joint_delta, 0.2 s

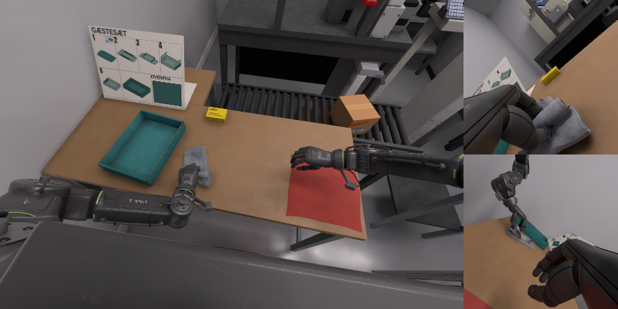R joints 79 50 -130 84 15 41 43, 455 -169 882, 6 46 -89, 13 88 46, 12, tips 12 27 104, 18 51 105, 3 51 105, -11 52 102, -23 54 91. L joints 29 49 -94 113 -39 -77 112, 401 180 825, 45 5 -89, -88 -11 -46, 7, tips 13 -31 103, 17 -51 106, 4 -50 105, -11 -48 103, -23 -46 92. Torso joints 818. Base. Head 8 59. Camera 120 9 1472, 51 8 -86, 14 -99 0

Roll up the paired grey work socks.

R500499500499500501501501t500500501i500500500m500500500r500500500l500500500 L453483528459405493524493t501489497i500510497m500505499r500503499l500501500 B500500500
